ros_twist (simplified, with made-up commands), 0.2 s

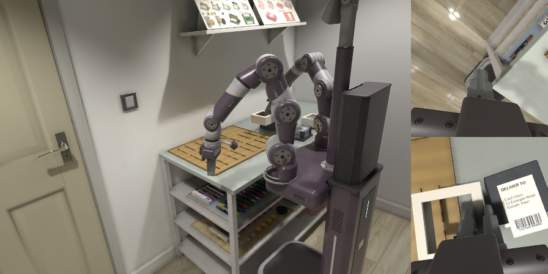R 526 -364 948, 53 0 -85, 0 -100 -1, 16. L 265 369 909, 9 5 -99, 47 -88 0, 0. Base. Camera -470 977 1445, 72 -58 -37, -65 -75 -8

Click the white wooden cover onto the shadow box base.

right_twist: {linear: {x: -0.208, y: -0.113, z: 0.024}, angular: {x: -0.01, y: -0.02, z: 0.08}}
right_gripper: {position: 0.011}
left_twist: {linear: {x: 0.000, y: 0.000, z: 0.000}, angular: {x: 0.00, y: 0.00, z: 0.00}}
left_gripper: {position: 0.000}
cmd_vel: {linear: {x: 0.000, y: 0.000}, angular: {z: 0.00}}
